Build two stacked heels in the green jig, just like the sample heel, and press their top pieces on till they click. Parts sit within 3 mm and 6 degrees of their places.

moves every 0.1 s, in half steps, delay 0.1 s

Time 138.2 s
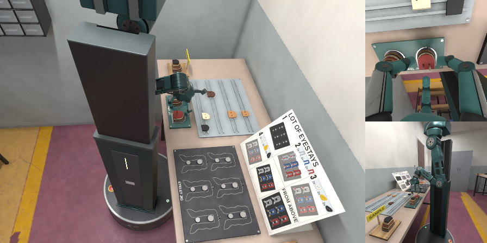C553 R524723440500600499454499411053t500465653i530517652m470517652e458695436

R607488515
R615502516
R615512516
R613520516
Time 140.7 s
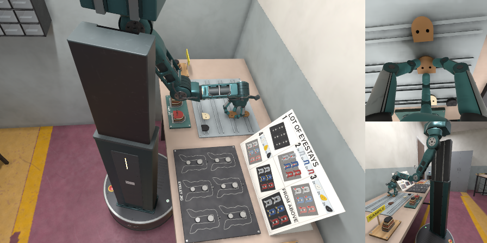C553 R590740450500600500454500411031t500478652i521512652m478513652e516685434

Ri488493495m512493495
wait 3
R498500500
R496494500
R486480498
R472468497
R446462494
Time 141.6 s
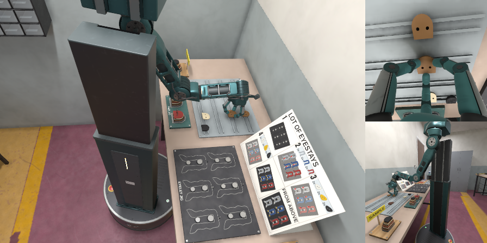C553 R587736450500600500455500411031t500478652i521512652m478513652e513687433

R421462490
R405466488
R397472488
R393478485
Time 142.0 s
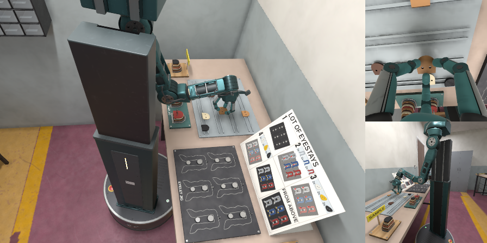C553 R569729447501600500455500411031t500478652i521512652m478513652e498693433

R393482485
R391486487
R391488487
R391490487
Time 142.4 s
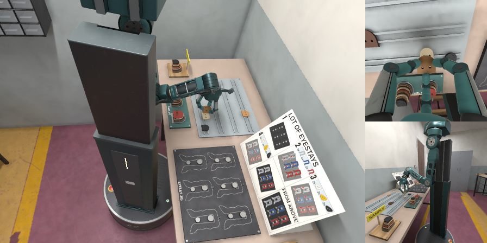C553 R547726444501600500454500411031t500478652i521512652m478513652e479696433

R393492487
R395494487
R403496486
R421498488
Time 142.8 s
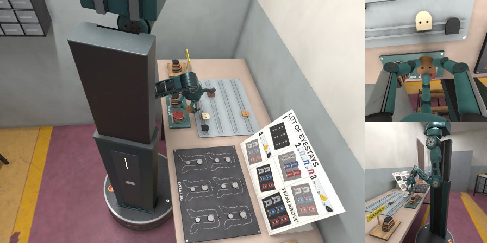C553 R526724441501600500454500411031t500478652i521512652m478513652e458695436

R442498493
R466500496
R482500498
hold
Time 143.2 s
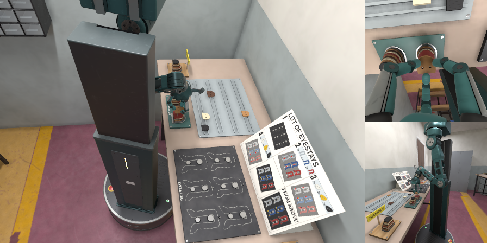C553 R517724440501600500454500411031t500478652i521512652m478513652e450693439

hold
hold
R500506498
R500510498
R500512500
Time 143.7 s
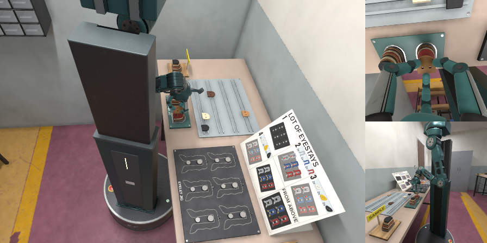C553 R517725439500600500455500411031t500478652i521512652m478513652e450693439

R500512500
R500514500
R500518500
R500524500
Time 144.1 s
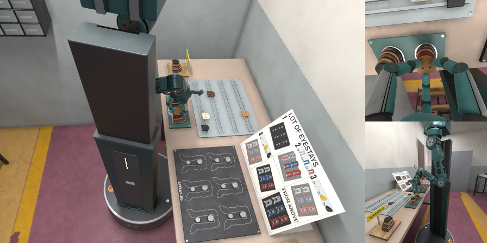C553 R517728439500600500454500411031t500478652i521512652m478513652e448692440

R500528500
R498522500
R500512500
hold
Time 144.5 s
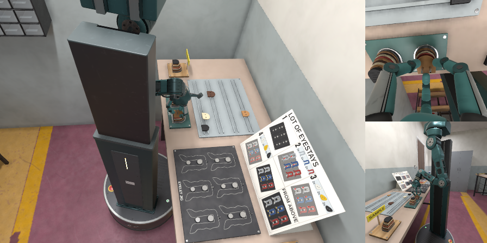C553 R517733439500600500454500411031t500478652i521512652m478513652e447692440

R500502500
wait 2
Rt500506498i490494496m510494496
R500500500t500499499i497498498m503498498
Rt500491501i505503500m495503500
R502498500t500489501i508505500m492504500
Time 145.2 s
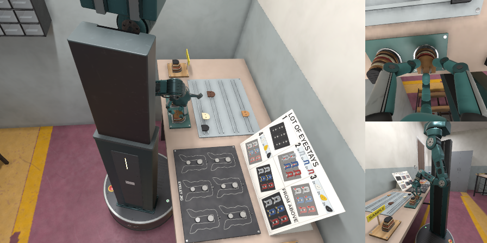C553 R517733439500600500455500411033t500476652i521512652m478512652e447692440

R502494500t500490501i509505501m491505501
R502486502t500495500i505503500m495503500
R505472507
R512462514
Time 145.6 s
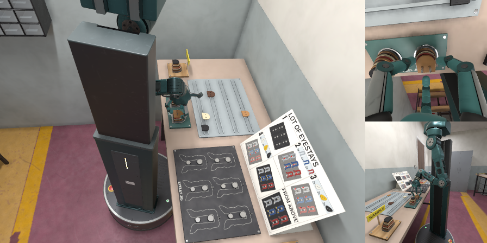C553 R517730440500600500454500411051t500466652i529517652m471517652e448692439

R533462530
R555472549
R573488565502502500500
R583502577502504500500
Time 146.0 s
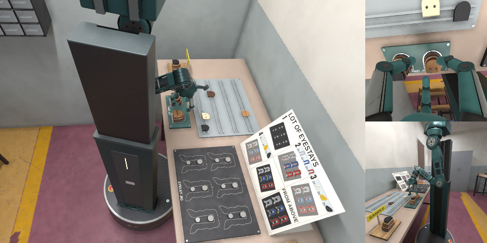C553 R527724449500600500454500411051t500466652i529517652m470517652e460695433

R585512581502506500500
R585518583500506500500
R583526581
R583532579502504498500
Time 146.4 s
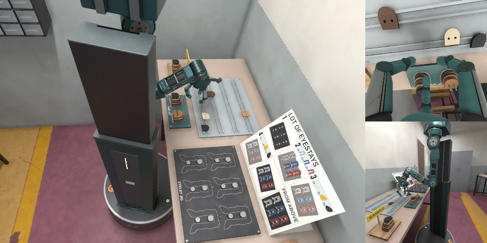C553 R544727466499600499451499413051t500466652i529517652m470517652e478696434

R582536574
R578536572
R565534558
R549528542
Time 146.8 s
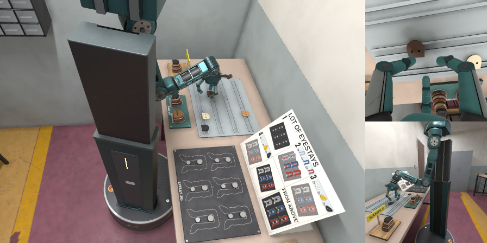C553 R559734481499600500450499413051t500466652i529517652m470517652e492694441

R529520524
R515512512
hold
hold
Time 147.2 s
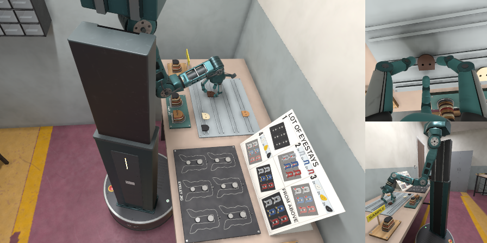C553 R564737485500600500450500413051t500466652i529517652m470517652e496693443

hold
R500502500
Rt500503500i498499500m502499500
R500512500t500508500i493496500m507496500
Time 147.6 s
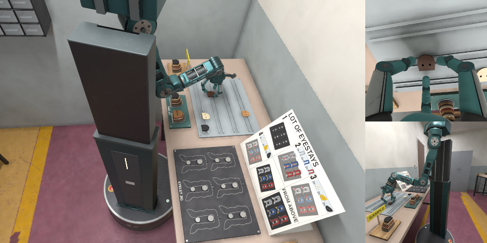C553 R564737485500600500450500413051t500466652i529517652m471517652e496693443

R500520500498500500500t500512500i490494500m510494500
R500518500t500512500i490494500m510494500
Rt500501500i498499500m501499500
Rt500505498i493496497m506496497
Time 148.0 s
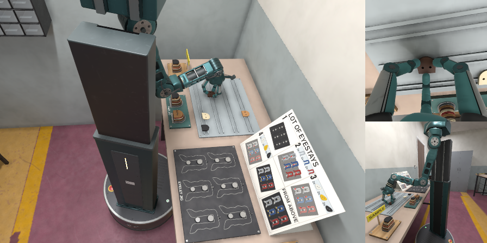C553 R564740485500600500450500413030t500478653i521512653m479512653e495693443

Rt500508497i489494496m511494496
Rt500510497i488493495m512493495
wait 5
R498500498
R496494498
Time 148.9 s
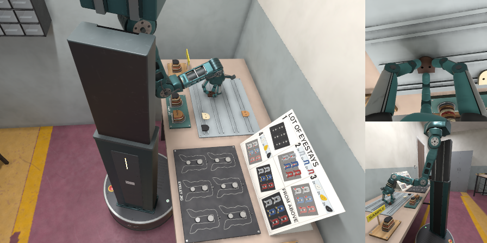C553 R564740485500600500450500413029t500479652i520512652m479512652e495693443

R489480489
R478466479
R457460459
R438462442500498500500
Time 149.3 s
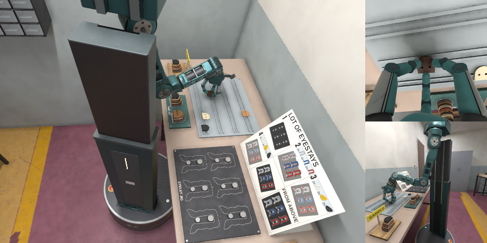C553 R561735482500600500450500413029t500479652i520512652m479512652e491694440

R426466433
R420472428500496502500
R419478424500496502500
R419482424500496502500
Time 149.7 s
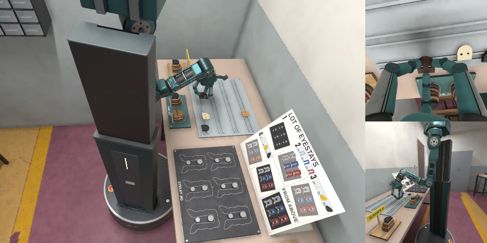C553 R546728467501600500452501412029t500479652i520512652m479512652e476696434

R419486424498496502500
R419488424498496502500
R420490426
R424492428
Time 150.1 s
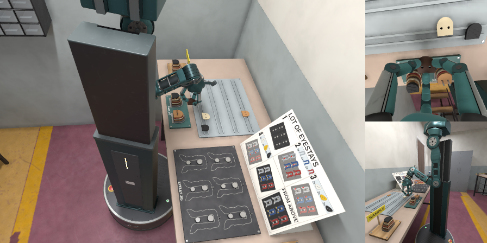C553 R529725452501600500454501411029t500479652i520512652m479512652e459695433

R438496442
R455498458
R473500475
R486500486
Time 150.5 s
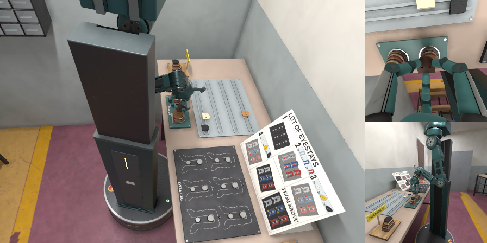C553 R518724441501600500454501411029t500479652i520512652m479512652e450693439

hold
R498500498
hold
hold
R500504498500498500500
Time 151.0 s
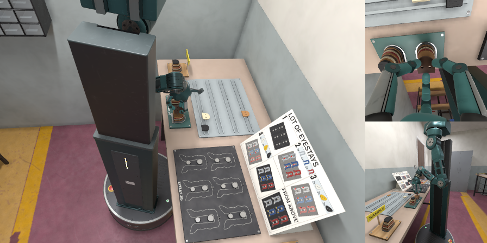C553 R517724439500600500454500411029t500479652i520512652m479512652e450693439

R500508498
R500510498500498500500
R500512500
R500514500
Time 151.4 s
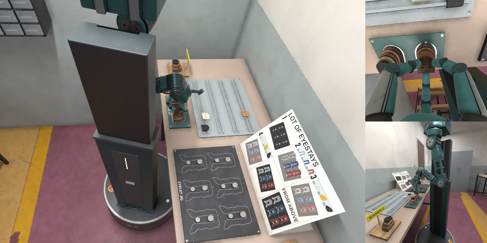C553 R517726439500600500455500411029t500479652i520512652m479512652e449692440

R500516500
R500518500
R500520500
R500516500
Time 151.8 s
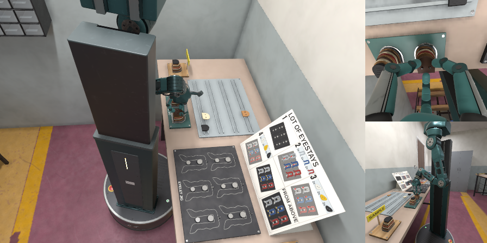C553 R517729439500600500455500411029t500479652i520512652m479512652e448692440

R500510500
hold
R500502500
hold
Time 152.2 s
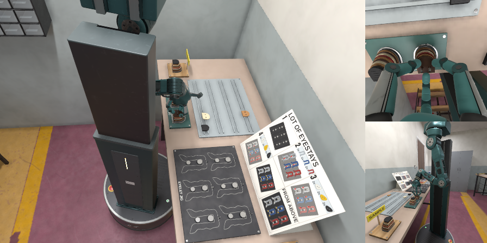C553 R517731439500600500455500411029t500479652i520512652m479512652e447692440

hold
R500500500t500507497i490494496m510494496
Rt500500498i497498498m503498498
Rt500492500i505503500m495503500
R500498500t500489500i508505500m493504500
R500494500t500489501i509505501m492505501
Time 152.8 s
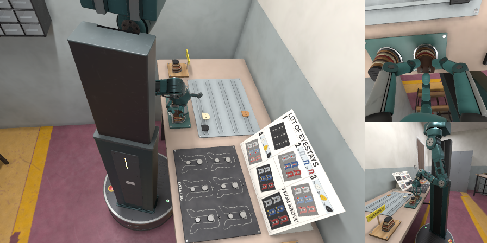C553 R517731439500600500455500411038t500472652i523513652m476514652e447692440

R502490500t500495500
R506478501i502501500m498501500
R512468501
R530468504500500502500
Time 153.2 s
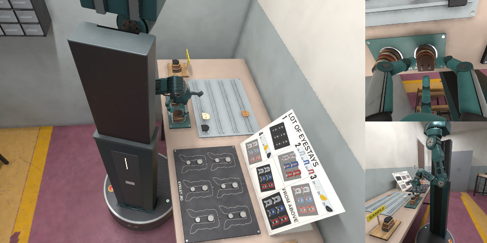C553 R518727439500600500455500411048t500467652i528516653m472516652e450693439

R550476506499500508500
R575490509498500518500
R595504512497500524500
R605518513497500528500
